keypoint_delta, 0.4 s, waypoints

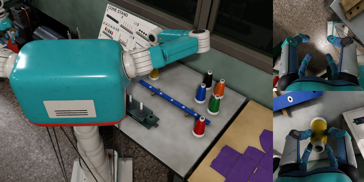R 97 1025 1185, 0 100 -1, 20 1 98, 35, tips 0 -25 123, 26 0 123, 0 24 124, -24 0 124. L -666 791 1133, 0 100 1, 74 0 67, 58, tips 0 35 123, 35 0 123, 0 -36 123, -36 0 123. Base. Camera 1116, -1 72 69, 100 1 0

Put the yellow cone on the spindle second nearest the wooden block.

R500501500504500517497500482t500531481i459500470m500459468r541500468 L500500500504500504497500498t500501500i501500500m500500500r500500500
